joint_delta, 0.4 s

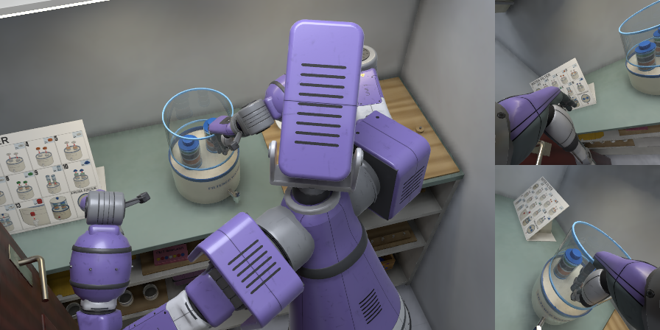R joints 102 49 -96 128 43 -75 80, 452 -103 224, 4 0 -100, 99 12 4, 0, tips 14 41 124, 21 53 125, 1 52 125, -13 54 121. L joints 41 55 -8 131 52 -96 33, 427 266 280, 0 1 -100, -100 10 0, 96, tips 15 13 123, 21 -106 124, 4 -106 125, -13 -107 122. Torso joints 497. Base. Camera -299 445 1307, 48 -40 -78, -67 -74 -3

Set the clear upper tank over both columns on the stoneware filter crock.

R448495481486426521519500t502536480i499481491m503489494r501497499 L499500501500500500500500t500500500i500500500m500500500 B500500500
